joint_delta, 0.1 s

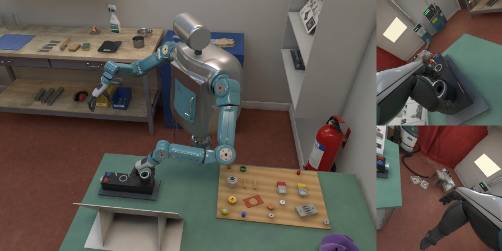R joints 29 47 -16 118 41 -90 31, 472 -315 249, 0 0 -100, 100 0 0, 96, tips 15 -12 123, 21 106 124, 4 106 125. L joints 30 36 -39 102 43 -64 4, 475 173 108, 0 1 -100, -81 58 1, 53, tips 15 -12 124, 24 -80 125, 7 -81 125. Torso joints 448. Base. Camera 866 1157 1283, -43 -64 -64, -83 56 -1

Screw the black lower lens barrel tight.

L453435523552267394780500t500500500i500500500m500501500 B500500500
